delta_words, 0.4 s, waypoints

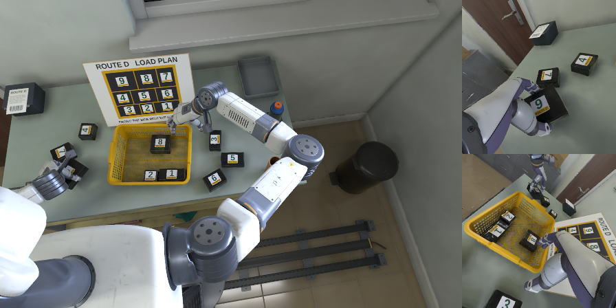R -153 911 442, 0 100 -2, -100 0 -2, 86, tips 15 -4 124, 24 97 125, 6 97 126, -10 40 65, -21 39 59. L -595 985 298, 8 99 15, 87 0 -49, 70, tips 15 -4 124, 24 -88 126, 7 -89 125, -10 -40 61, -21 -39 55. Base. Camera 1052, 1 93 36, 100 -1 0

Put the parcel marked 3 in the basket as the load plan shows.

R right 81 down 28 away 11 tipnear 14 tipright 1 open 1t500499500i500500500m500500500r500500500l500500500 L right 43 up 67 away 21 cw 11 close 14t502472498i499514500m500514498r500499496l500499497 B500500500
